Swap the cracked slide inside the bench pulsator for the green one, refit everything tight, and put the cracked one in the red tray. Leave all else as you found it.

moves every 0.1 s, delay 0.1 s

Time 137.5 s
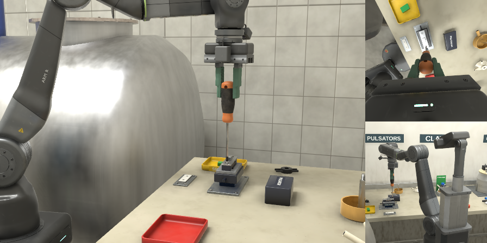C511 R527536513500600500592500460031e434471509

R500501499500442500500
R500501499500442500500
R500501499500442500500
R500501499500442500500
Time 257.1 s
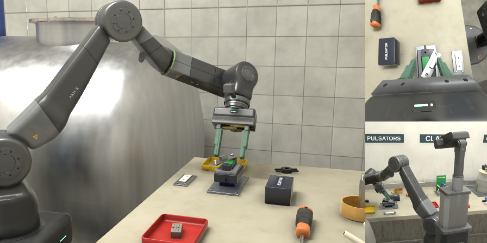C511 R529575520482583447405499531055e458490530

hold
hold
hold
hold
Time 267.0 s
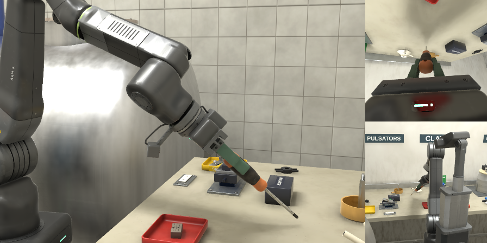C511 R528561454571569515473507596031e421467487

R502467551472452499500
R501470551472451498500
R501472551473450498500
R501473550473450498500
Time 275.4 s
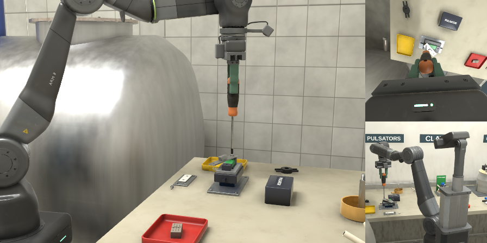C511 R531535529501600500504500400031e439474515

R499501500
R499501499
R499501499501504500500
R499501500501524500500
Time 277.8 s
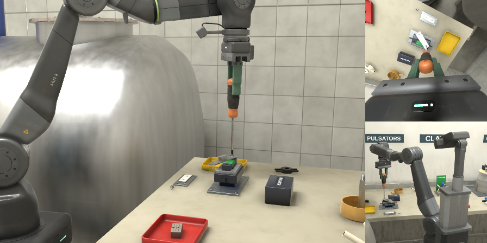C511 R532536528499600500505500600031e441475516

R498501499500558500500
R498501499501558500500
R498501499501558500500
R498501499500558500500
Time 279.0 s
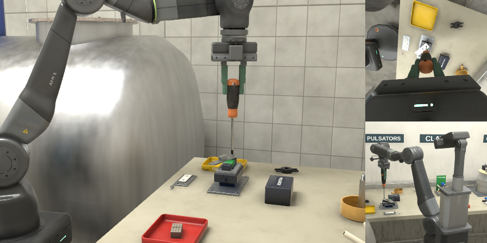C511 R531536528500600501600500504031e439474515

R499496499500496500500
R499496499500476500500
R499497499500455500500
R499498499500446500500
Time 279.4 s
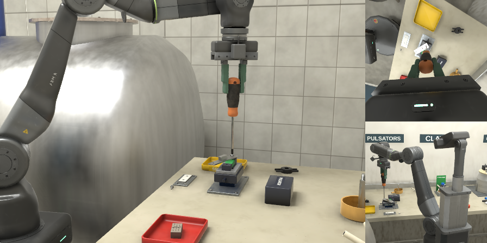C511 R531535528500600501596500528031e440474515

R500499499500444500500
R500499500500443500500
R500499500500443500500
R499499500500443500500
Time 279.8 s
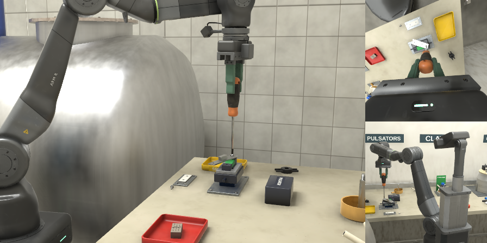C511 R532535528499600500543500590031e440475515

R499499500500443500500
R499499500500443500500
R499499500500443500500
R499499500500443499500
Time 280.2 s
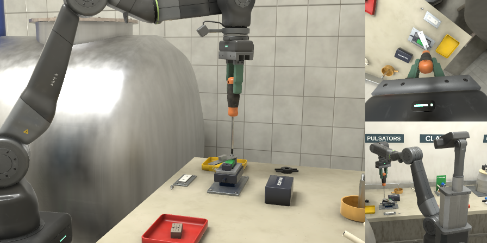C511 R532535529499600500460500592031e441475516

R499499501500443499500
R499499501500443500500
R498499500500443500500
R498499500500443500500
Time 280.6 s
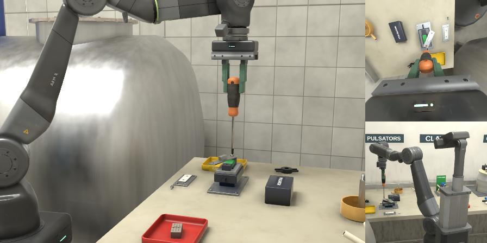C511 R532535529500600500402500519031e440475516

R498498500500443500500
R498499500500443500500
R498499499500443499500
R498498499500443499500
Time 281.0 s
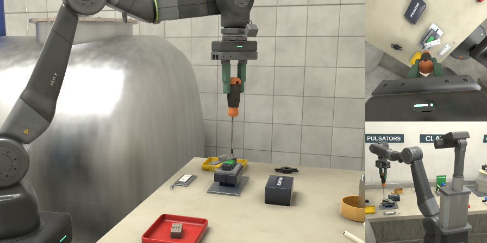C511 R532535529500600500415500447031e440474516

R497498499500443500500
R498499499500443500500
R498500499500447500500
R498502499500466499500
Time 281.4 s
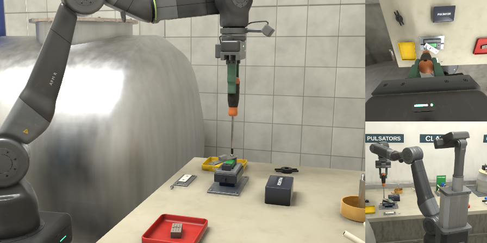C511 R531535529500600500483500401031e439474516

R498504499500491499500
R499503500500522500500
R500501500501546500500
R500501500501556500500
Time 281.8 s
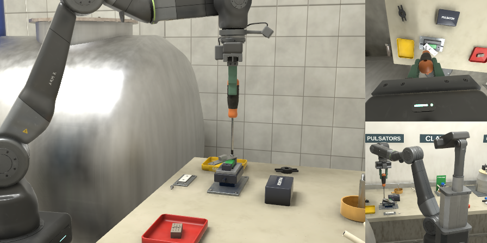C511 R531536529501600500480500402031e439474515

R500501500501557500500
R500501500500558500500
R500501500500558500500
R500501500501558500500
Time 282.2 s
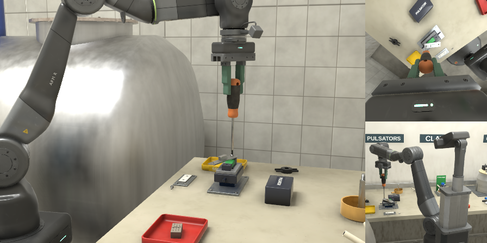C511 R532536529500600499408500460031e440474516

R500501499501558500500
R500501499501558500500
R500501499501558500500
R500501499500559500500
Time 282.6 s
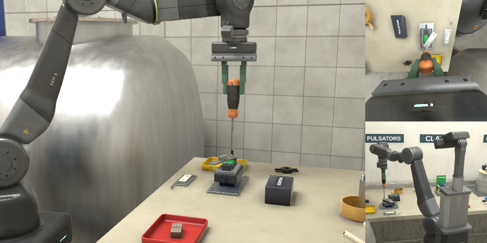C511 R532536529500600500405500533031e440475516

R500501499500559500500
R499501499500558500500
R499501498501558500500
R499501498501558500500
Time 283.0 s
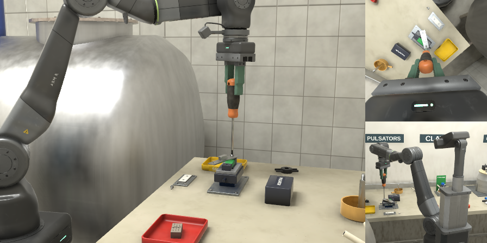C511 R532536529499600500463500593031e441475516

R499501499500558500500
R498501499500558500500
R498501499500558500500
R498501499500559500500
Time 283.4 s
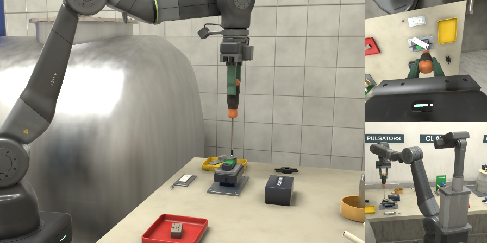C511 R532536528499600501546500589031e440475515

R498501499500559500500
R498501499500558500500
R498501499500554500500
R499501499500534500500
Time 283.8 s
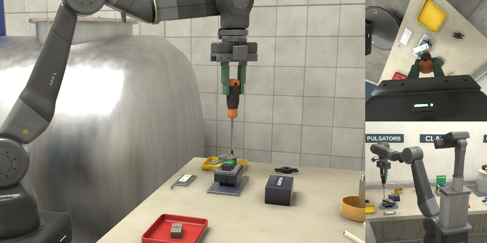C511 R531536528500600501599500515031e440474515

R499501499500513500500
hold
hold
R499498499500501500500
R499496499500497500500
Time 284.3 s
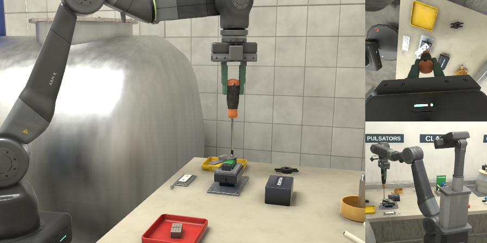C511 R531536528500600501600500504031e439474515

R499496499500477500500
R499497499500455500500
R499498499500445500500
R500499499500443500500
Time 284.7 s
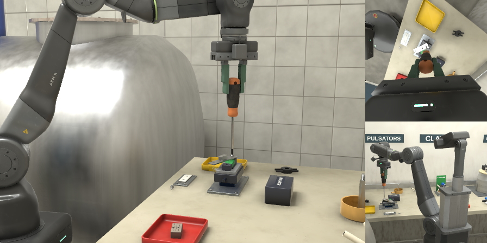C511 R531535528500600501593500537031e440474515

R500499500500443500500
R500499500500443500500
R499499500500443499500
R499499500500443499500
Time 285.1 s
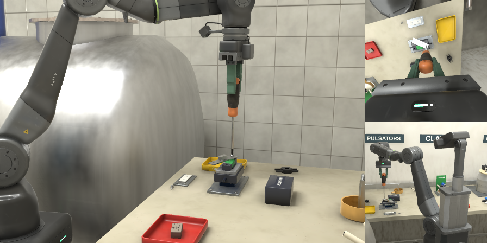C511 R532535528499600501522500597031e440475515

R499499500500443500500
R500499500499443500500
R499499501499443500500
R498498501500443500500
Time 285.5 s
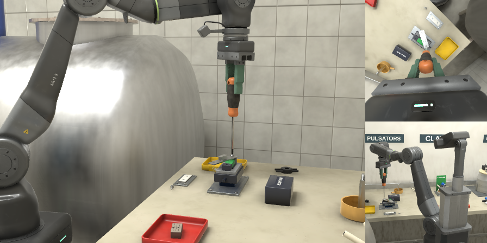C511 R532535528499600500450500587031e441475516

R498499500500443500500
R499499500500443500500
R498499500500443500500
R498499500500443500500
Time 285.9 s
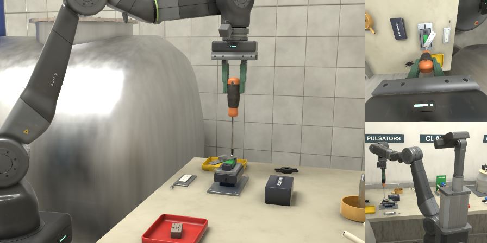C511 R532535529500600499402500519031e440475516

R498499500500443499500
R498499500500443499500
R498498499500443500500
R498499499500443500500
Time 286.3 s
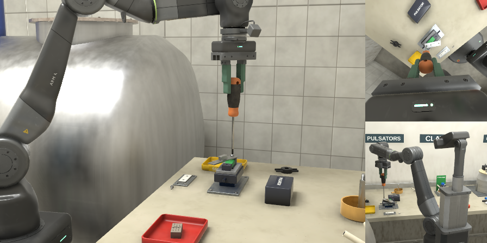C511 R532535529501600500421500438031e439474516

R498499499500443500500
R497499499500447500500
R498501499500467500500
R499504499500492500500
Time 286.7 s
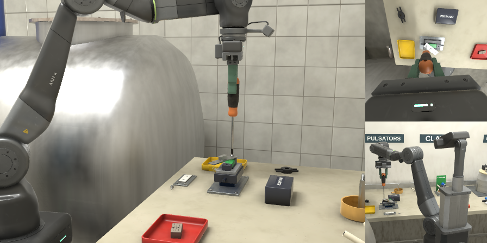C511 R531535529501600500493500400031e439474515

R499503499500522500500
R499501500501545500500
R500501500501555500500
R500501501501557500500
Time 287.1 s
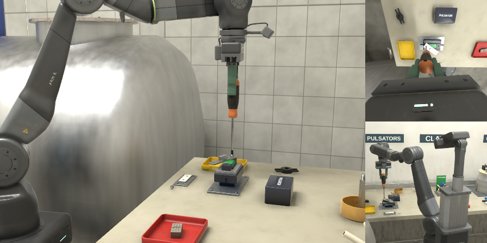C511 R531536529501600500470500405031e439474515

R500501500500558500500
R500501500500558500500
R500501500501558500500
R500501499501558500500
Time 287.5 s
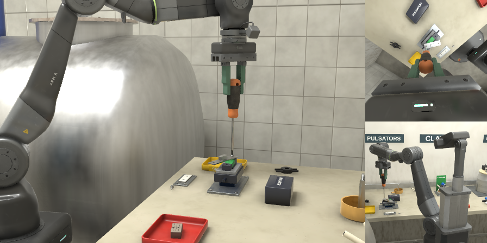C511 R532536529500600499409500460031e440474516

R500501499501558500500
R500501499500558500500
R500501499500558500500
R499501499500559500500
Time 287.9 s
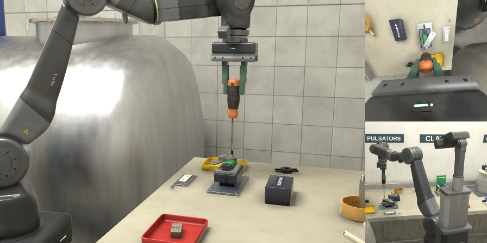C511 R532536529499600499409500543031e441475516

R499501499500559499500
R499501499500558499500
R499501498501558500500
R499501498501558500500
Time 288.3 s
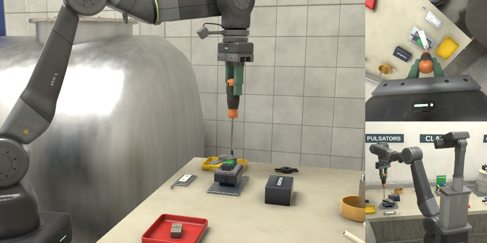C511 R532536529499600500473500596031e441475516

R498501499500558500500
R498501499500558500500
R498501499500558500500
R498501499500558500500
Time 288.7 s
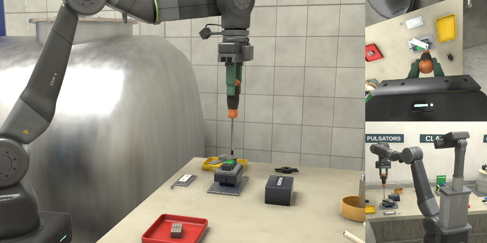C511 R532536528499600501555500583031e440474515

R498501499500558500500
R498501499500554500500
R498501499500535500500
hold
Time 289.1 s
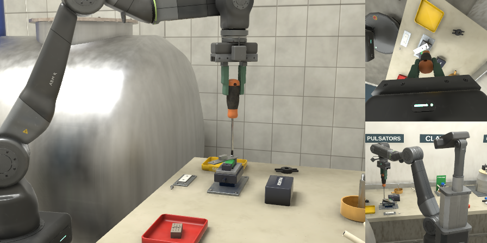C511 R531536528500600501599500515031e440474515

R499501500500503500500
hold
hold
R499498499
